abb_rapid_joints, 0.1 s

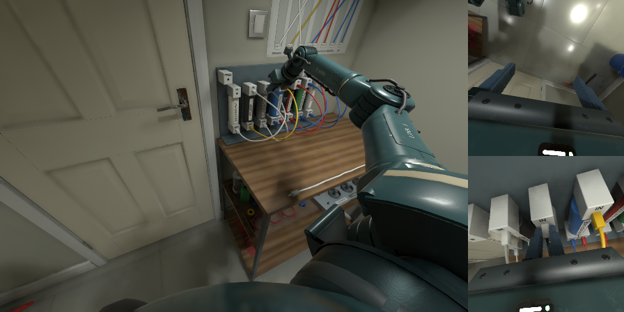R joints 103 64 -88 51 -90 55 -5, 632 -609 262, 75 -11 -66, -16 -99 -2, 13. L joints 150 89 -124 125 -73 110 -142, 299 379 210, 0 -1 -100, 1 100 -1, 110. Torso joints 317. Base. Head -34 38. Camera 98 -47 458, 66 -44 -61, -56 -83 0
T_ROB_R: MoveAbsJ [102.7,63.9,-88.1,50.7,-89.6,55.2,-4.6], vmax, fine, tool0;
T_ROB_R: g_MoveTo 13.5;
T_ROB_L: MoveAbsJ [150.2,88.9,-124.0,124.8,-73.3,110.4,-141.7], vmax, fine, tool0;
T_ROB_L: g_MoveTo 110.0;
Set_torso [317.4];
Set_base [0.0,0.0,0.0];
Set_head [-33.9,37.9];

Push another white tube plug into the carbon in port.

T_ROB_R: MoveAbsJ [101.8,61.9,-87.7,47.5,-89.0,53.2,-6.0], vmax, fine, tool0;
T_ROB_R: g_MoveTo 0.0;
T_ROB_L: MoveAbsJ [149.9,88.3,-124.2,124.5,-73.3,110.0,-141.7], vmax, fine, tool0;
